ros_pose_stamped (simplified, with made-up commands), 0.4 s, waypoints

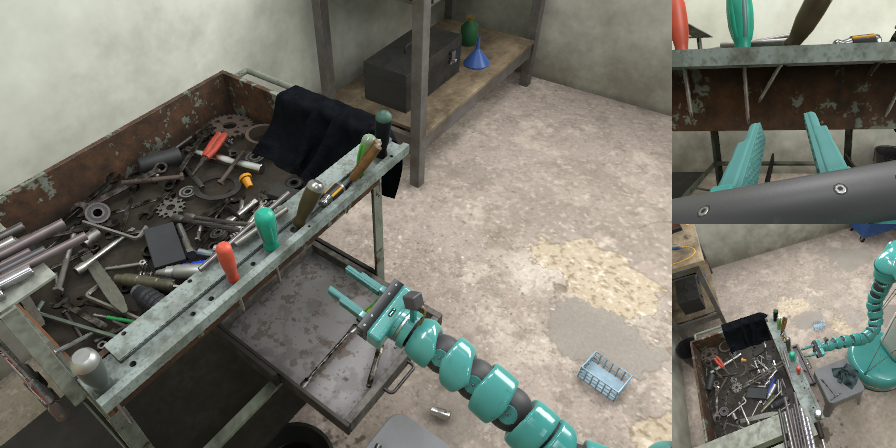R 710 -14 376, 98 4 21, 0 -98 20, 40. Camera 261 434 1136, 51 -51 -69, -76 -65 -8
pose: {position: {x: 0.7096, y: -0.0139, z: 0.3765}, orientation: {x: 0.623, y: 0.076, z: 0.776, w: 0.063}}
gripper: {position: 0.0400}

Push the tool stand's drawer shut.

pose: {position: {x: 0.6706, y: -0.0605, z: 0.2865}, orientation: {x: 0.710, y: 0.133, z: 0.686, w: 0.084}}
gripper: {position: 0.0310}
